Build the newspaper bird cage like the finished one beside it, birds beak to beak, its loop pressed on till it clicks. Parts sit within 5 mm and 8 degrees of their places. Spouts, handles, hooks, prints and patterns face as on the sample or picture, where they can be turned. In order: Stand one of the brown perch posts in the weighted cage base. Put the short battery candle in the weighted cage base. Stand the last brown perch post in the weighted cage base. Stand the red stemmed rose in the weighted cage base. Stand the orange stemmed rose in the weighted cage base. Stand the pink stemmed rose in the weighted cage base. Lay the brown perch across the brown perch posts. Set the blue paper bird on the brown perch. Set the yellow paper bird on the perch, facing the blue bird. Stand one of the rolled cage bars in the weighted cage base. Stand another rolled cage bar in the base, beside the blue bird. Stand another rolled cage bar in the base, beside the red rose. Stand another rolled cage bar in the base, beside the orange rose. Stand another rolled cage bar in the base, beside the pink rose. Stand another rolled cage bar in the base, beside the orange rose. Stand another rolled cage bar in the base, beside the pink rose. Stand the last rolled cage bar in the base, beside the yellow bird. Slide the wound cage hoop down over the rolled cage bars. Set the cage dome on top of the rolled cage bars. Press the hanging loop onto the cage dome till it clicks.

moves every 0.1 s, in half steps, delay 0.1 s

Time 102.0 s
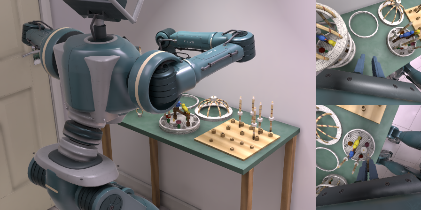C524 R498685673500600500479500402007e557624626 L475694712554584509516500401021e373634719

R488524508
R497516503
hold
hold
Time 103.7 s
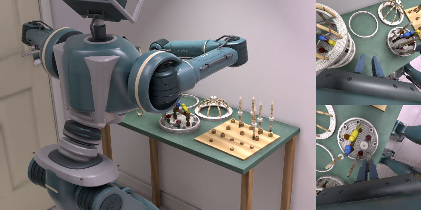C524 R496694674500600501479501402007e556629628 L475694712554584509516500401021e373634719

R501522498
hold
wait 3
R501512498
R500502497500500500511
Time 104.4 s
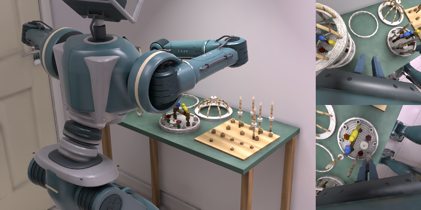C524 R496694674500600500479500402007e556629628 L475694712554584509516500401021e373634719

R500500497
hold
R500500500
hold
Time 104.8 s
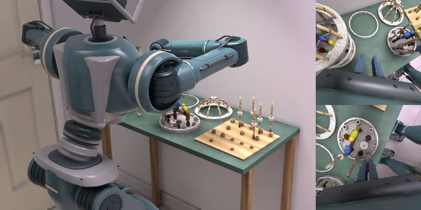C524 R496694674500600501479501402007e556629628 L475694712554584509516500401021e373634719

hold
hold
hold
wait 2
R500482500
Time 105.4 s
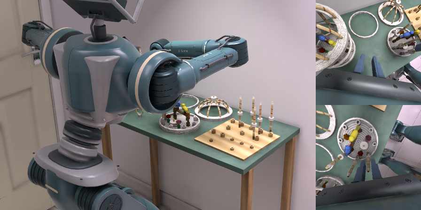C524 R496694674500600501479501402018e556629628 L475694712554584509516500401021e373634719

R500462500
R500452500
R503450500
R518460497
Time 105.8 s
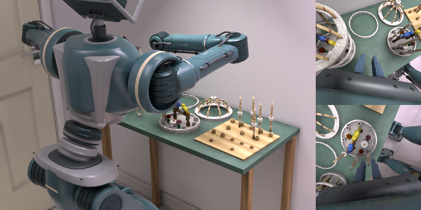C524 R496684674500600501479501402018e556624627 L475694712554584509516500401021e373634719

R539474495
R568486493
R589492490
R601496487
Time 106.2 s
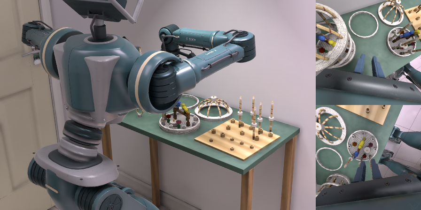C524 R510680672500600501479501402018e563623617 L475694712554584508516500401021e373634719

R604498487
R604500487
R604502487
R604502487e522498442
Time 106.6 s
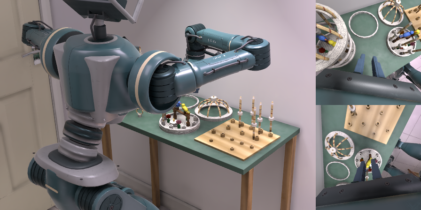C524 R533680670500600501479501402018e571625603 L475694712554584508516500401021e373634719

R604500487
R603500489
R598504488
R587506488
